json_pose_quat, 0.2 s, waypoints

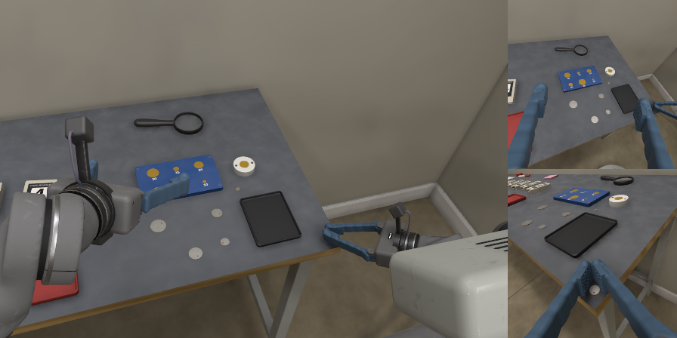R 463 -171 22, 67 64 -38, 69 -73 0, 0. L 452 235 344, 71 -42 -56, -49 -87 5, 124. Camera -3 270 854, 61 -30 -73, -34 -93 10
{"right": {"position": [0.463, -0.171, 0.022], "rotation": [0.206, -0.770, -0.308, -0.519], "gripper": 0.000}, "left": {"position": [0.452, 0.235, 0.344], "rotation": [0.137, 0.858, -0.211, 0.448], "gripper": 0.124}}

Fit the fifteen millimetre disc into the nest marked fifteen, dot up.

{"right": {"position": [0.463, -0.171, 0.021], "rotation": [0.206, -0.771, -0.307, -0.519]}}
